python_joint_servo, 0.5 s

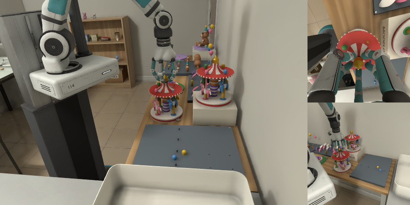R joints -44 15 123 0 42 82, 367 300 174, 0 0 -100, 79 -61 0, 35, tips 0 -25 146, 24 -8 146, 15 21 146, -15 21 146, -24 -8 146. Torso joints 722. Base. Camera 908 -453 533, -56 68 -46, 79 61 -7
arm.servo_j([-0.771, 0.262, 2.148, 0.000, 0.733, 1.430])
arm.gripper.move(0.035)
arm.move_thumb(0.000, -0.025, 0.146)
arm.move_index(0.024, -0.008, 0.146)
arm.move_middle(0.015, 0.021, 0.146)
arm.move_ring(-0.015, 0.021, 0.146)
arm.move_little(-0.024, -0.008, 0.146)
torso.move(0.722)
base.move(0.000, 0.000, 0.000)

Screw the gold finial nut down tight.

arm.servo_j([-0.773, 0.261, 2.151, -0.007, 0.730, 0.389])
arm.move_little(-0.025, -0.008, 0.146)
